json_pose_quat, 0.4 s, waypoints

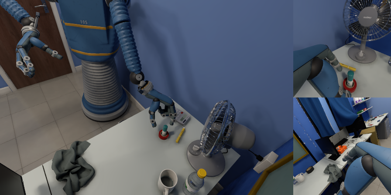R 658 -17 316, 28 78 -56, 95 -31 4, 154, tips 26 -17 196, 37 167 199, 7 168 200, -22 168 194. L 787 700 82, 46 14 -88, 30 -95 1, 52, tips 26 -21 198, 26 -128 200, 11 -70 119, -18 -64 106. Camera 1354 623 817, -72 -4 -69, -12 99 6
{"right": {"position": [0.658, -0.017, 0.316], "rotation": [0.264, -0.709, -0.526, -0.390], "gripper": 0.154, "thumb": [0.026, -0.017, 0.196], "index": [0.037, 0.167, 0.199], "middle": [0.007, 0.168, 0.200], "ring": [-0.022, 0.168, 0.194]}, "left": {"position": [0.787, 0.700, 0.082], "rotation": [0.035, -0.957, -0.148, -0.246], "gripper": 0.052, "thumb": [0.026, -0.021, 0.198], "index": [0.026, -0.128, 0.200], "middle": [0.011, -0.070, 0.119], "ring": [-0.018, -0.064, 0.106]}}

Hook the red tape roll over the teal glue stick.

{"right": {"position": [0.658, -0.018, 0.316], "rotation": [0.263, -0.709, -0.525, -0.391]}, "left": {"position": [0.722, 0.671, 0.160], "rotation": [0.037, -0.958, -0.150, -0.240], "thumb": [0.027, -0.020, 0.198], "index": [0.026, -0.129, 0.200], "middle": [0.011, -0.070, 0.120]}}
